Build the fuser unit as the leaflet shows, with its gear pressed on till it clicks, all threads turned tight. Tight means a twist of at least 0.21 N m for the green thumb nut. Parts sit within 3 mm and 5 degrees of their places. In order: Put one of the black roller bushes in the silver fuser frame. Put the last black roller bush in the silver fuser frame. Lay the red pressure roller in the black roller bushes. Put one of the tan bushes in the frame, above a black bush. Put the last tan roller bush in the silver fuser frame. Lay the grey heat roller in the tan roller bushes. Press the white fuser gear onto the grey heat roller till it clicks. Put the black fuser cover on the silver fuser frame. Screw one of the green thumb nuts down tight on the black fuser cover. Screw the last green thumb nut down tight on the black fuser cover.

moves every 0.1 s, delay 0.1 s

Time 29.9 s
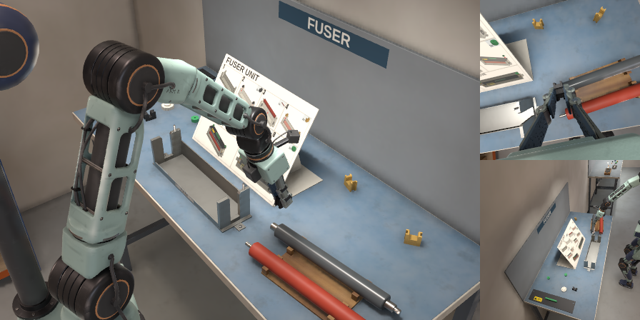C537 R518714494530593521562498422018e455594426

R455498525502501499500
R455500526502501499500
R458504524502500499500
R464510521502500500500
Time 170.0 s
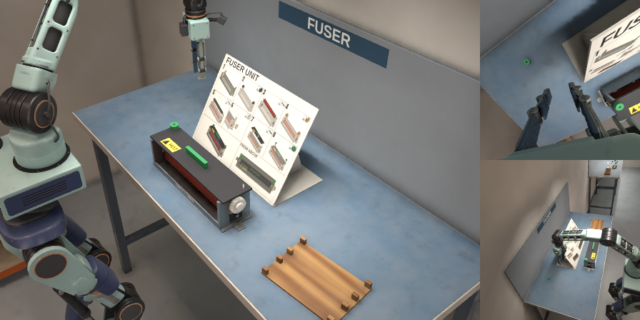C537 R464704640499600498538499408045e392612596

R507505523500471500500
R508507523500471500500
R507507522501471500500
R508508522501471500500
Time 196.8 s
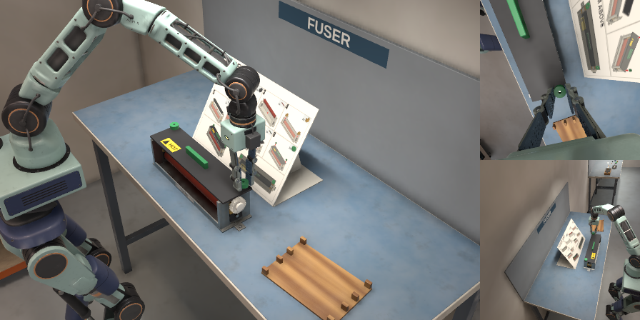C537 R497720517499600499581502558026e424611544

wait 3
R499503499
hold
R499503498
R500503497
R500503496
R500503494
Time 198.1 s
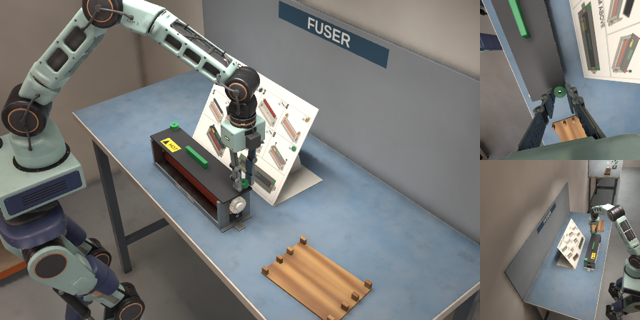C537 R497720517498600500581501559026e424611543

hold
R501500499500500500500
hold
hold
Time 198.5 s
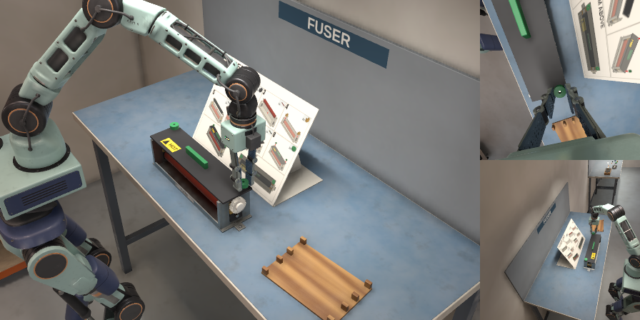C537 R497720517498600500580501559026e424611543

hold
R500500500
hold
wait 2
R500501496498522500504
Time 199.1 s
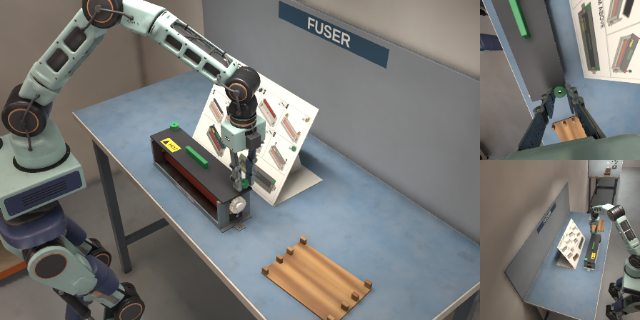C537 R497720517498600500580501559026e424611543

R500503492498544499500
R500503492498552499500
R500503492498553500500e505507515
R500503492498554500500e505508517
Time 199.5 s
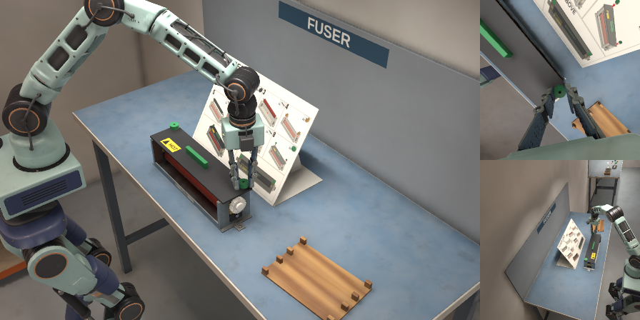C537 R497720517499600500599501512026e425612546

R501503492498553500500e505508516
R501503492498553500500e506508515
R501503492498554500500e505509516
R501503492498553500500
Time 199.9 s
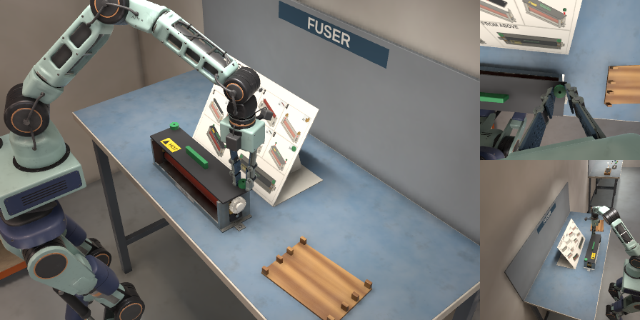C537 R497720517499600501578502437026e426615553

R501503492498552500500
R501503492498553500500
R501502491498554500500e507513516
R501502491498553500500
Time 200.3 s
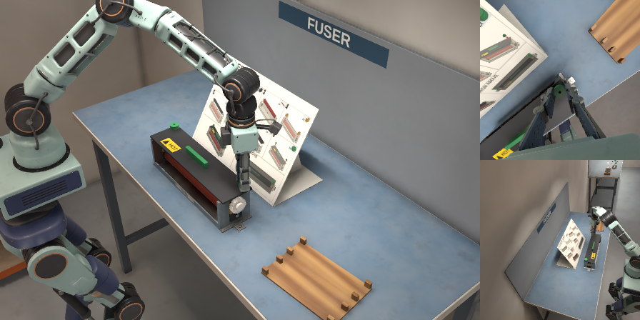C537 R497720517499600501509501400026e428618558

R501502491497554500500
R501502491497553500500
R501502491497553500500e507515514
R501502491498554500500e507517515
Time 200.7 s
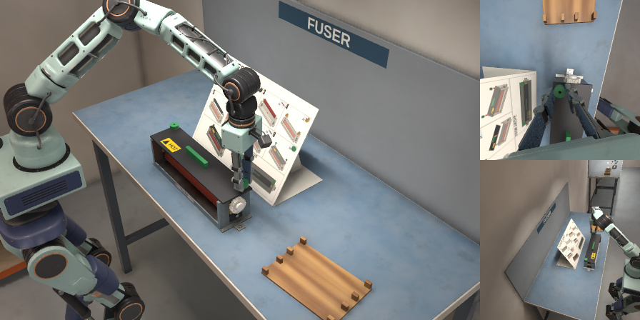C537 R497720517499600501436500423026e430622564

R501502491497553500500
R501502490497553500500
R501502490497553500500
R501502490497553500500e507517511
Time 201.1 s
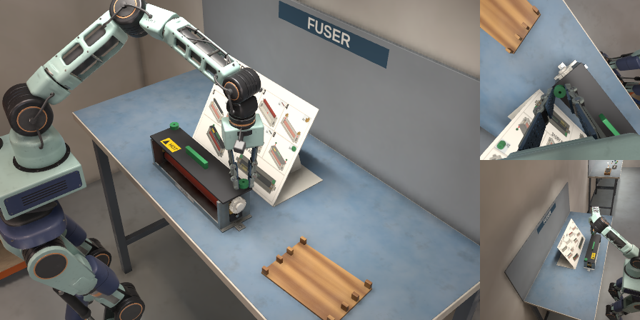C537 R497720517499600501400499492026e432628570

R501502490497554500500e507519511
R500502491497553500500e506517510
R500502491497552500500e505516509
R500502491497553500500e505516508
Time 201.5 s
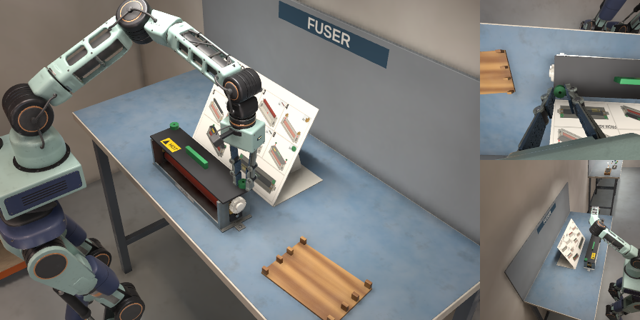C537 R497720517499600501424498565026e434634574

R500502491497553500500e505516507
R500502491498553500500e505516507
R500502491498553500500e505516506
R500502491497553500500e505515505
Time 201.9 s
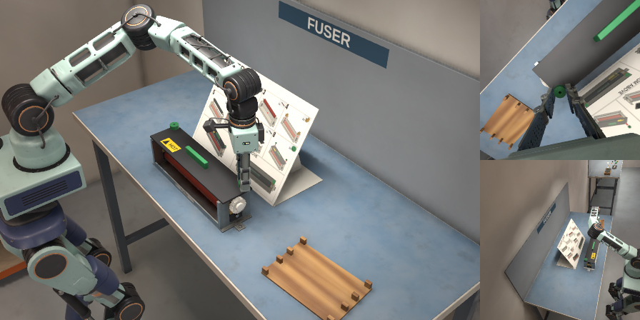C537 R497720517499600501494499600026e436640577

R500502491497549500510e504513504
R500502491498531500509e503509502
R500502493498512501500
R499501497
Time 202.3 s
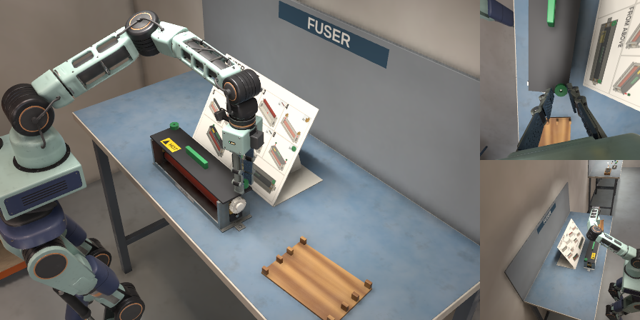C537 R497721515499600500556500583036e437645579

hold
hold
R499501497499478500500
R499501497499456500500
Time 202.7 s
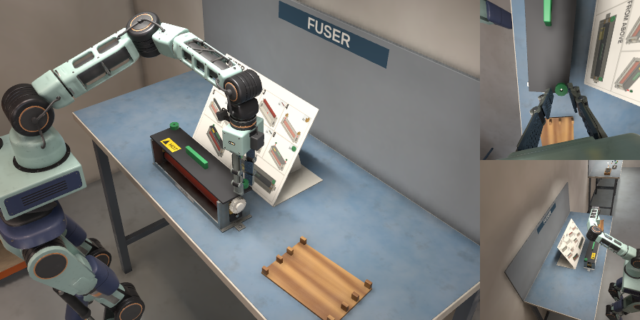C537 R498721515499600499558501582036e437645579

R498500497499448501500e497489496
R497500497499448501500
R497500496499447501500
R497500495500447501500e498489493
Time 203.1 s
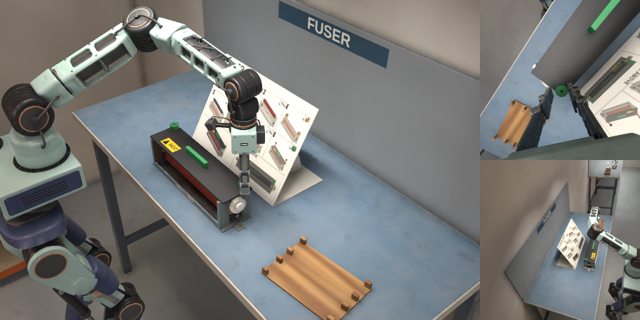C537 R498721516499600499490501599036e436640577

R499500495500448501500
R500500496499448501500
R500500497499447500500
R500500498500447500500e496487492
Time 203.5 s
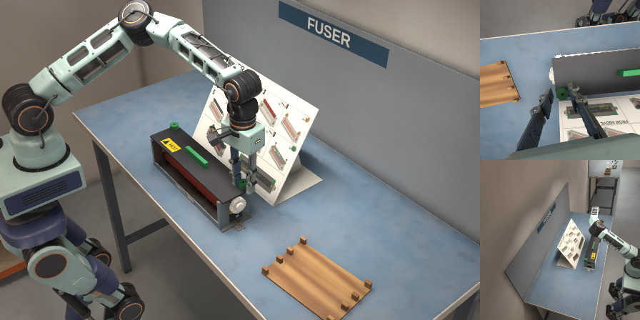C537 R497721515498600499422499563036e434634574

R500500498500447501500
R500500500500447501500
R500499500500448500500e495487490
R500499500500448500500
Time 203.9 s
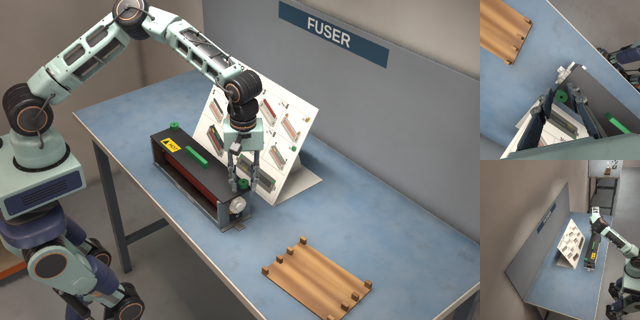C537 R497721515498600499401498487035e433628569

R500500501500448501500
R500500500500449501500
R499500499500448501500e496490489
R498500499500448501500
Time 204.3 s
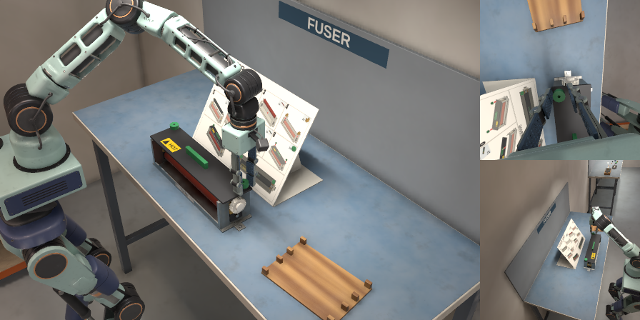C537 R498721515499600499439498420036e430623564

R497500498500449501500
R497500497500448501500
R498500496500448501500e497492487
R498500495500448501500e497493488
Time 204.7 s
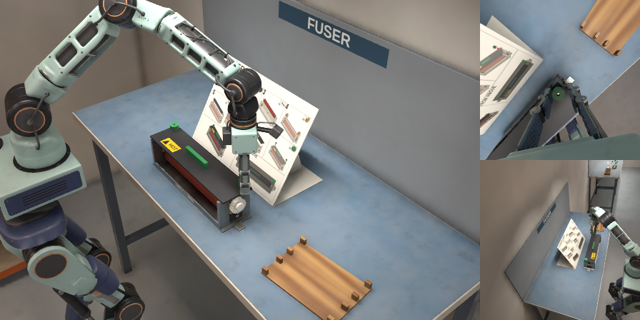C537 R498721516499600499515499401036e428618559

R499500496500449500500
R500500496500448500500
R500500497499448501500
R500500498499448500500
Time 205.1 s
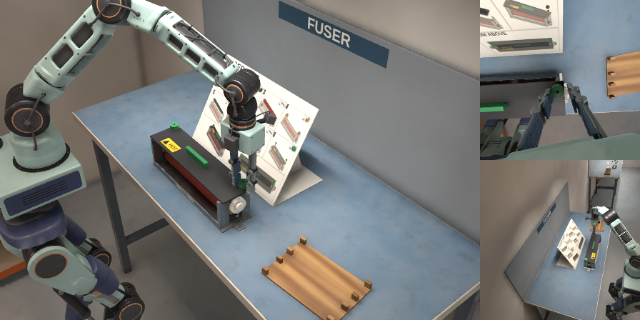C537 R497721516499600499581501441036e427615552

R500500499500448500500e496495487
R500500500500449501500
R500500501500449501500
R500499500500452500500
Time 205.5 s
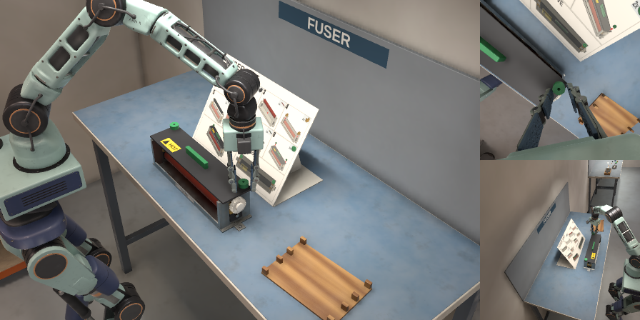C537 R497721515499600498599502517035e425613546

R499500499500470500500
hold
hold
hold
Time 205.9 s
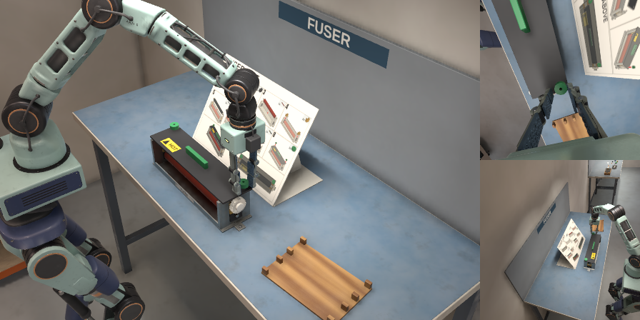C537 R498721515499600498580502559036e424611542

R499500500500507501485
R499500500500516500500
R499501500500532500500e503503511
R498500498500547500500
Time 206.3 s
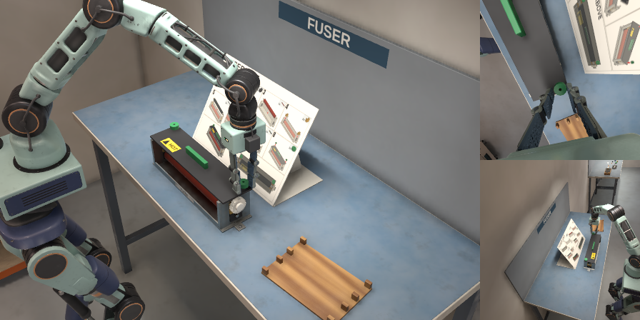C537 R498721516499600499587501550028e424611543

R498500498500554500500
R499500498500555500500e504507516
R501500498499555500500
R502500498499556499500
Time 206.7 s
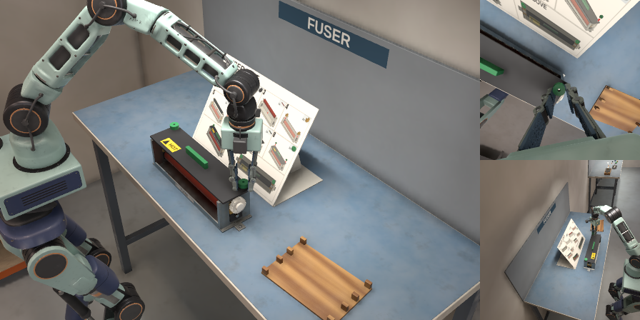C537 R497721516499600499597501476026e426613549

R503500498499556499500
R505500497499556499500e506510517
R506500496499556499500e507512518
R507500495498556498500
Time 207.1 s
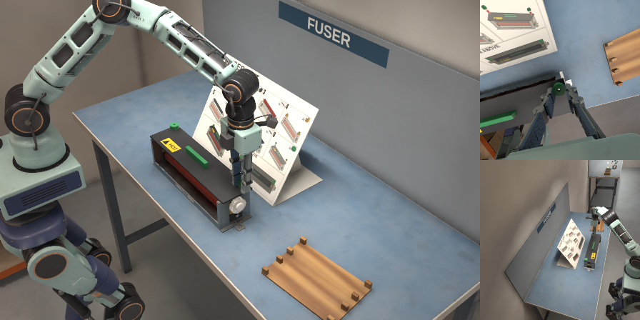C537 R496721516498600500548501412026e427617556

R507500494497555498500
R507500492497556498500
R507500491498557498500e506514515
R506500490498557498500e506515515
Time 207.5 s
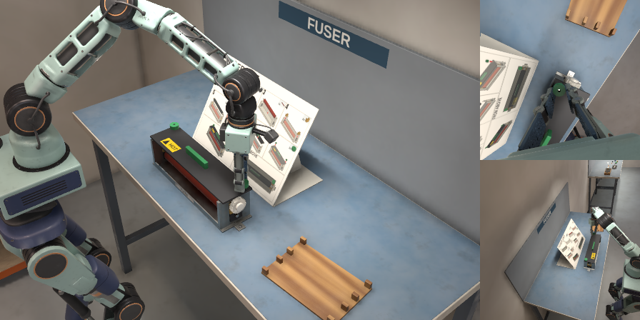C537 R496721518497600500468499405026e429621563

R506500489497556498500e506515514
R505500488496557499500
R504500487496556499500
R503500486496556499500
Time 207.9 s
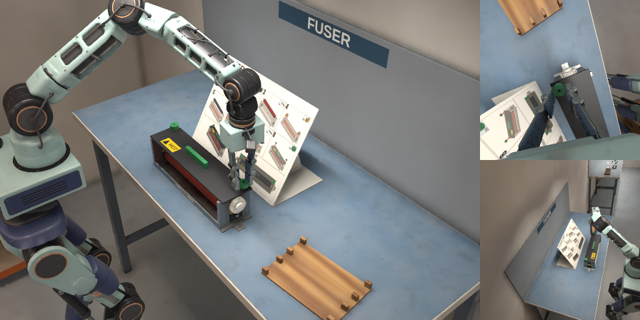C537 R497721518498600502408498461026e432627569

R501500488497556499500e506517511
R501500490497556499500e506518512
R501500491497556500500e505516510
R501500491497556500500e505516509
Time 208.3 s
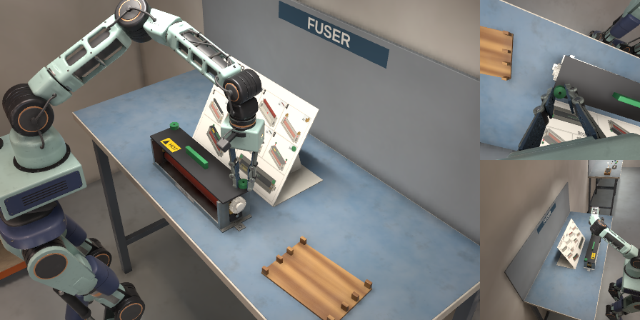C537 R497721517498600501409498542026e434633573

R500500491498556500500e505517509
R500500491498556500500e505516508
R500500491497557500500e505515506
R500500491497556500500e504515506
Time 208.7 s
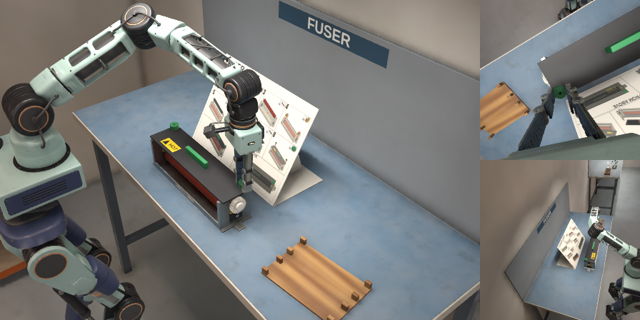C537 R497721517499600501470499595026e436639577

R500500491498556500500e504516505
R500500491498553500510e504515505
R500500491497533500509
R500500492498512500500
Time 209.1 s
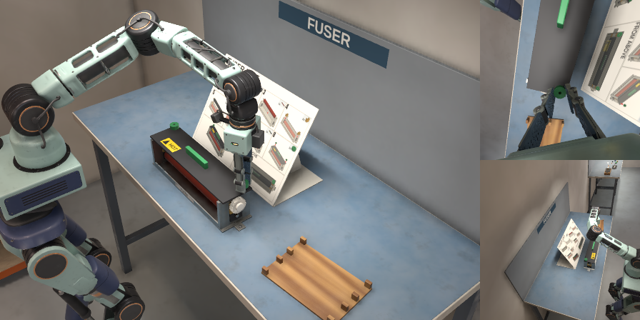C537 R497721517499600501549500587027e437645579

hold
hold
hold
R500500497499478500500
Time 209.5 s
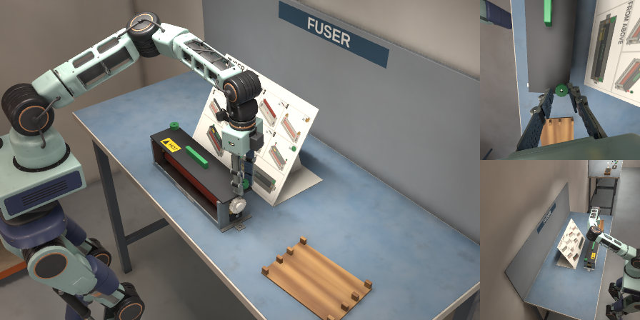C537 R497721516499600500558501582036e437645579

R500500497499456500500
R499500497499448501500e497490496
R498500496499447501500
R498500496499448501500
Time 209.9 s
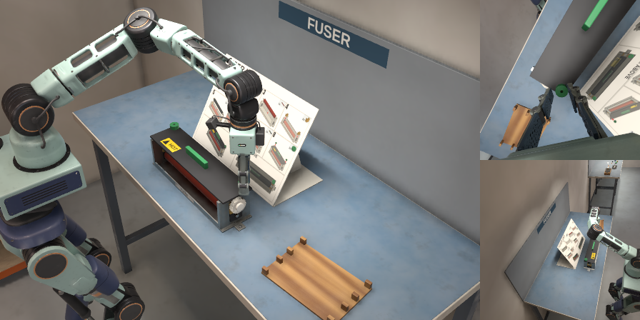C537 R498721516499600499499501600036e436642578

R498500495499448500500e497489495
R500499495499448500500e498490494
R501499496499448500500e497487492
R501499497500448500500e497487491
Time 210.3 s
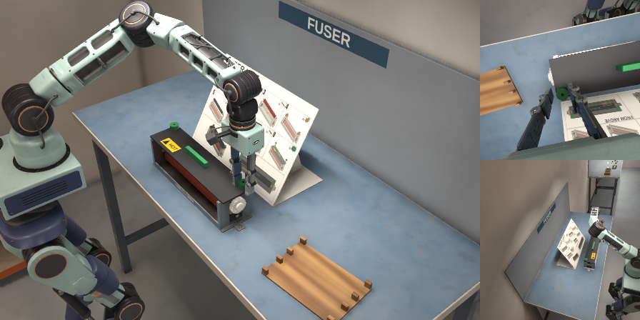C537 R497721516498600499428500570036e435637575

R500499498500448500500
R500500499500448501500
R500500500500448501500
R501500500500448500500e496488491
